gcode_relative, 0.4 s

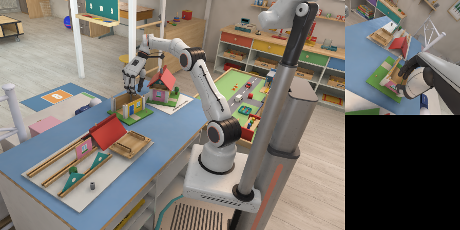R 578 -353 123, -2 -1 -100, 39 92 -2, 28, tips 22 42 176, 33 91 178, 8 92 177, -14 57 94, -31 56 84. Base. Camera 146 918 819, 13 -83 -53, -97 -21 9

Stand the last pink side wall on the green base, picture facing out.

G91 G1 X9.1 Y66.0 Z14.5 A-0.1 B0.3 C-11.7 S28.0
